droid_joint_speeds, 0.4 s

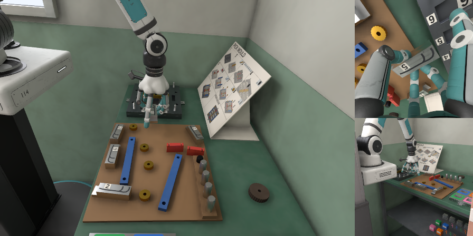R joints -20 28 120 0 32 6, 483 151 71, 0 -1 -100, 97 24 0, 24, tips 0 -21 146, 89 -29 145, 11 17 146, -11 17 146, -93 -30 144. Torso joints 707. Base. Camera 601 -517 502, -3 83 -56, 99 9 8

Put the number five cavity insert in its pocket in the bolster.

[-0.45, 0.13, -0.25, 0.02, 0.12, 0.64, 0.94, 0.000, 0.000, 0.000, 0.000, 0.000, 0.000, 0.003, -0.001, 0.000, -0.002, -0.001, 0.002, 0.003, 0.000, 0.002, 0.000, 0.000, 0.000, 0.000]
